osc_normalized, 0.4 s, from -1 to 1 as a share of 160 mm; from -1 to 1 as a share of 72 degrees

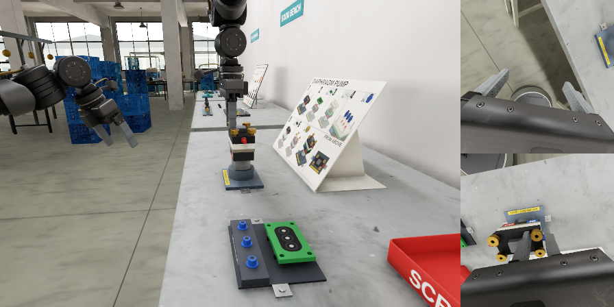R 619 -87 155, 0 0 -100, 72 70 0, 27. L 426 158 111, 40 -11 -91, -3 -99 11, 110. Base. Camera -7 -512 298, 79 54 -29, 56 -83 -2

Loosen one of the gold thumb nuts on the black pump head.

[0.003, 0.001, 0.004, -0.001, 0.001, -0.709, 0.51, 0.000, 0.000, 0.000, 0.000, 0.000, 0.000, -1.00, 0.000, 0.000, 0.000]
